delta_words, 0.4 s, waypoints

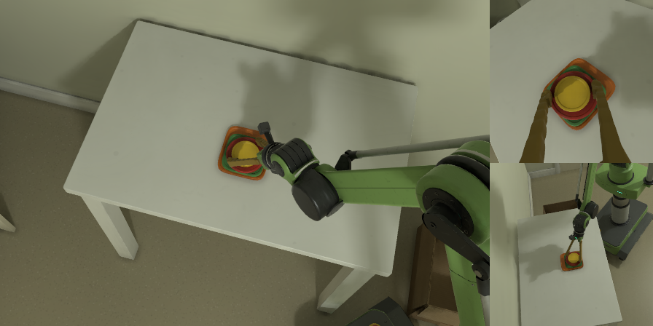R 54 1291 642, -38 80 46, 77 0 64, 84. Camera 1338, 4 90 43, 100 -4 0

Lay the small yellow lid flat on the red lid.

R up 5 near 1 tipaway 0 open 12
